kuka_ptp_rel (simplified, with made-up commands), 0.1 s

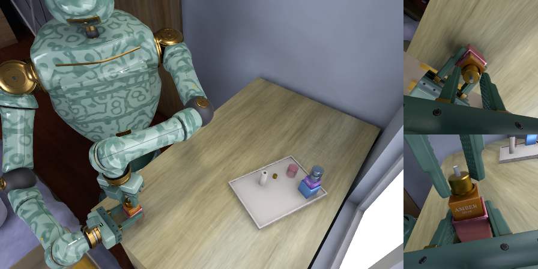R joints 48 23 -38 71 -96 102 -121, 496 -54 799, -31 93 -20, 95 31 0, 46. L joints 90 0 -79 81 -148 123 172, 499 -58 860, 1 1 -100, 69 72 1, 32. Torso joints 221. Base. Camera 951 -36 1542, -63 30 -71, 43 90 0

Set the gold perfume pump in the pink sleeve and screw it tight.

R: GRIP(37.6)
L: GRIP(14.5)
